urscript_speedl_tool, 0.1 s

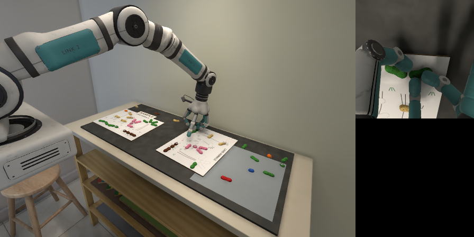R 100 426 807, -14 99 0, 99 14 -2, 20, tips 0 -18 132, 112 -36 129, 11 14 132, -10 15 132, -113 -37 129. Base. Camera 453, 1 43 90, 100 -3 0

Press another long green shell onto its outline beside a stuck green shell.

speedl(in_tool([0.000, 0.003, 0.021, 0.00, 0.00, 0.00]), a=5)
rq_move(223)
set_thumb([0.000, 0.000, 0.000])
set_index([0.000, 0.000, 0.000])
set_middle([0.000, 0.000, 0.000])
set_ring([0.000, 0.000, 0.000])
set_little([0.000, 0.000, 0.000])
set_base([0.000, 0.000, 0.00])
